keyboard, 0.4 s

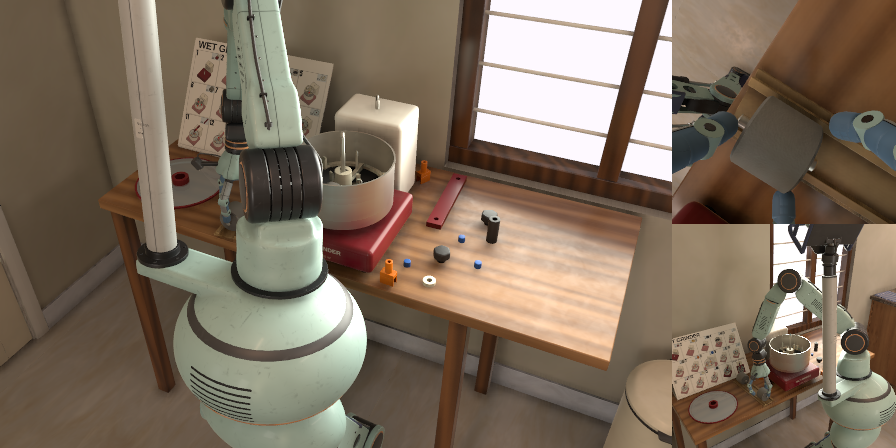R -250 933 1279, -11 98 -17, 35 20 92, 72, tips 0 -44 147, 38 22 147, -38 22 147. Base. Camera 979, -1 61 79, 100 2 0

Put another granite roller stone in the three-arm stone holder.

> x29 thumb 0 11 0 index -10 -6 0 middle 10 -6 0
